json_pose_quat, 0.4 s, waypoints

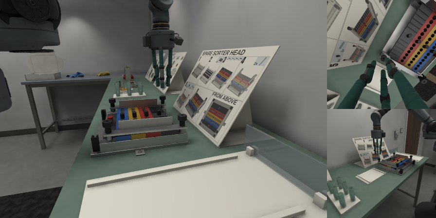R 640 -6 136, 1 0 -100, -78 -63 0, 34. Base. Camera 117 -489 248, 70 65 -30, 67 -74 -2
{"arm": {"position": [0.640, -0.006, 0.136], "rotation": [0.001, 0.901, -0.433, 0.004], "gripper": 0.034}, "base": [0.000, 0.000, 0.000]}

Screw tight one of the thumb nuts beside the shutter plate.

{"arm": {"position": [0.638, -0.007, 0.138], "rotation": [-0.001, 0.901, -0.433, 0.005]}, "base": [-0.054, -0.080, 0.204]}
